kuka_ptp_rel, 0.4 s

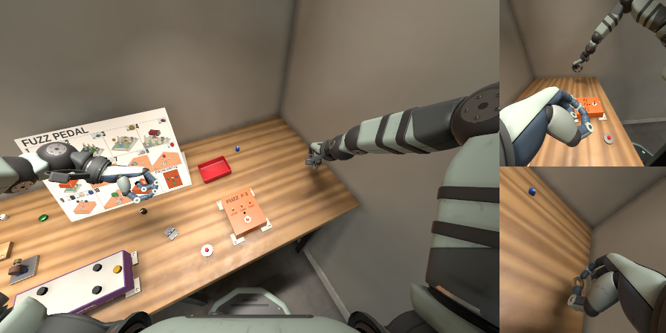R joints 129 19 11 100 10 7 -21, 583 -233 98, -1 -1 -100, 100 8 -1, 9, tips 15 24 91, 15 53 92, 5 37 53, -8 36 47. L joints 153 41 -21 110 -45 -58 -32, 357 241 232, -56 -51 -66, -66 75 -1, 0, tips 14 -33 90, 16 -42 91, 5 -36 57, -8 -35 51. Torso joints 739. Base. Head 0 52. Camera 131 -1 646, 62 0 -79, 0 -100 0

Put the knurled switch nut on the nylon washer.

R: PTP_REL {A1 0.54, A2 -0.03, A3 0.01, A4 0.84, A5 0.20, A6 0.47, A7 0.16}
R: GRIP(0.0)
L: PTP_REL {A1 0.60, A2 -0.02, A3 -0.78, A4 0.45, A5 -0.12, A6 -0.10, A7 -0.40}
SET_base({forward -43.1, left 47.3, turn_left -0.03})
